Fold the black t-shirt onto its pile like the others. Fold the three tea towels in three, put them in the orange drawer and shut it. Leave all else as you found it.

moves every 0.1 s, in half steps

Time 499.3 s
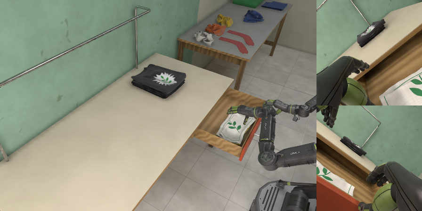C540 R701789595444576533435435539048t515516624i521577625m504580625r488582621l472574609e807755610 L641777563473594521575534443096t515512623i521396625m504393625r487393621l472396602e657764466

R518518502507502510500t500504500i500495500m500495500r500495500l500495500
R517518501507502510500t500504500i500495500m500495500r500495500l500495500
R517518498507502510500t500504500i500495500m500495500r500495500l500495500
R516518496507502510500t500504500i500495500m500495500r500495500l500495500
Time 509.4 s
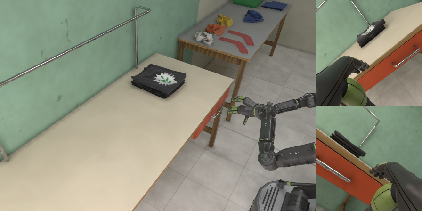C540 R659804624437567540443426536096t515488623i521606624m504606625r487607621l472604602e777771605 L641777563473594521575534443096t515512623i521396625m504393625r487393621l472396602e657764466

R522472480496500493500
R521470478496500493500
R519470480496500493500e513474520
R519470480495500491500
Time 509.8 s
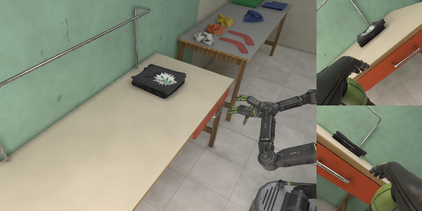C540 R664798620441572537439431538096t515488623i521606624m504606625r487607621l472604602e781767609 L641777563473594521575534443096t515512623i521396625m504393625r487393621l472396602e657764466

R518470481495500491500
R518468481495500491500
R516468480495500491500
R515466481495500491500
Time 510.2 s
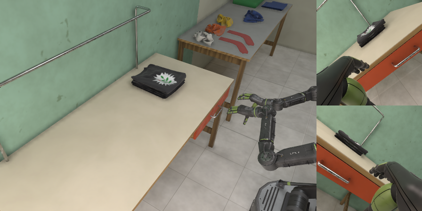C540 R668792616446577534435437541096t515488623i521606624m504606625r487607621l472604602e783762612 L641777563473594521575534443096t515512623i521396625m504393625r487393621l472396602e657764466

R514466482495500491500
R512468484495500491500
R511472485496498493500
R508478488
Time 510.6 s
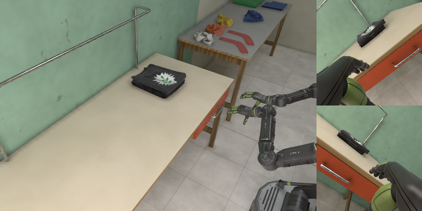C540 R671786612451581531431442543096t515488623i521606624m504606625r487607621l472604602e783758614 L641777563473594521575534443096t515512623i521396625m504393625r487393621l472396602e657764466

R503486494499500499500
hold
R500498497
hold
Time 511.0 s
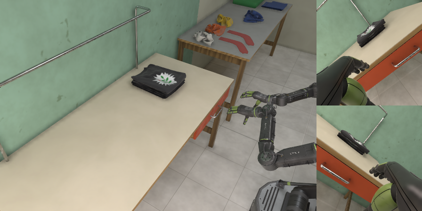C540 R671785612451582531431442543096t515488623i521606624m504606625r487607621l472604602e783757615 L641777563473594521575534443096t515512623i521396625m504393625r487393621l472396602e657764466

hold
hold
hold
R500496497
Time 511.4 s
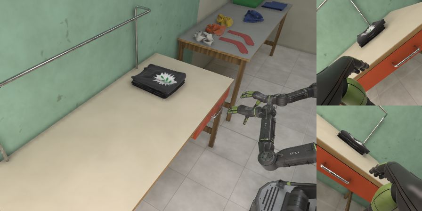C540 R671785612451582531431442543096t515488623i521606624m504606625r487607621l472604602e783757615 L641777563473594521575534443096t515512623i521396625m504393625r487393621l472396602e657764466

hold
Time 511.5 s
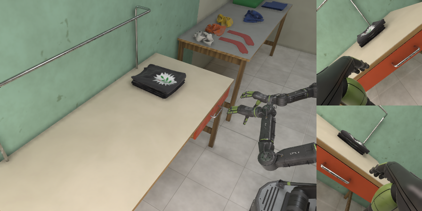C540 R671785612451582531431442543096t515488623i521606624m504606625r487607621l472604602e783757615 L641777563473594521575534443096t515512623i521396625m504393625r487393621l472396602e657764466

hold
hold
hold
hold
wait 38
done
